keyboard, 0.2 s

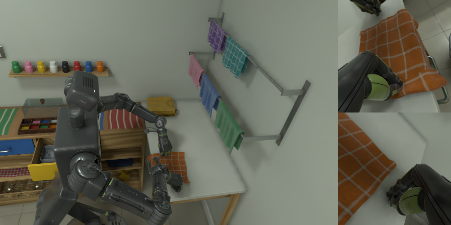R 143 1192 870, 4 100 1, 95 -4 32, 0, tips 13 40 124, 23 50 126, 4 51 126, -13 52 122, -27 54 109. L 65 1200 1118, -6 99 12, -44 -13 89, 0, tips 13 -42 124, 21 -47 124, 4 -47 125, -13 -47 122, -28 -49 110. Base. Camera 1383, 6 60 79, 100 -10 0

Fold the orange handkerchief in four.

R> a4 r7 w7 z12 thumb 0 -6 0 index 0 7 0 middle 0 6 0 ring 0 6 0 little 0 3 0
